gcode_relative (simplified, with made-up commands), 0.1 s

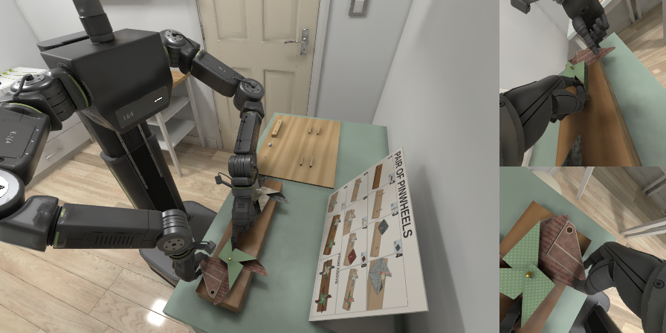R 482 -219 814, -3 60 -80, 3 -80 -60, 8, tips 13 25 105, 13 54 106, 5 37 63, -8 34 55, -18 33 50. L 509 -76 810, 2 -3 -100, -49 87 -4, 0, tips 28 -65 80, 24 -94 102, 5 -34 54, -8 -32 49, -18 -31 46. Base. Camera 782 -376 1438, -43 60 -67, 84 54 -6

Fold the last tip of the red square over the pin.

T1 G91 G1 X1.4 Y0.9 Z3.1 A0.0 B0.0 C0.0 S7.6
T2 G91 G1 X-0.2 Y-0.2 Z-0.5
